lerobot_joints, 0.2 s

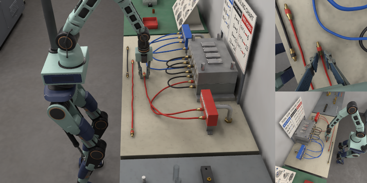R joints 5 31 11 124 -1 25 -85, 424 53 22, 0 9 -100, 100 0 0, 24. Torso joints 387. Base. Camera 384 -1483 1095, 0 79 -61, 100 -2 -3
{"j1.pos": 5.4, "j2.pos": 31.4, "j3.pos": 11.0, "j4.pos": 123.9, "j5.pos": -1.5, "j6.pos": 24.6, "j7.pos": -84.9, "grip.pos": 18, "t1.pos": 387.4, "forward.pos": 0.0, "left.pos": 0.0, "turn_left.pos": 0.0}

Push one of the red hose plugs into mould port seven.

{"j1.pos": 5.4, "j2.pos": 31.7, "j3.pos": 10.9, "j4.pos": 123.9, "j5.pos": -1.5, "j6.pos": 24.4, "j7.pos": -84.9, "grip.pos": 10, "t1.pos": 387.1, "forward.pos": -0.1, "left.pos": 0.0, "turn_left.pos": 0.0}
